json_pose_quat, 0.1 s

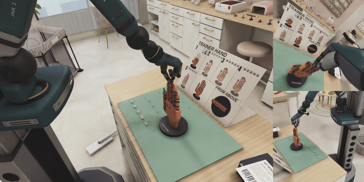R 556 115 272, 0 7 -100, 100 10 1, 0, tips 14 41 124, 17 51 125, 7 44 67. Base. Camera 465 -512 685, -7 81 -58, 99 0 -12
{"arm": {"position": [0.556, 0.115, 0.272], "rotation": [0.023, -0.672, -0.740, -0.029], "gripper": 0.000, "thumb": [0.014, 0.041, 0.124], "index": [0.017, 0.051, 0.125], "middle": [0.007, 0.044, 0.067]}, "base": [0.000, 0.000, 0.000]}

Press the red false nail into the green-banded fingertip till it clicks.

{"arm": {"position": [0.555, 0.115, 0.270], "rotation": [0.025, -0.672, -0.740, -0.025], "thumb": [0.019, 0.066, 0.112], "index": [0.022, 0.025, 0.112], "middle": [0.007, 0.044, 0.065]}}
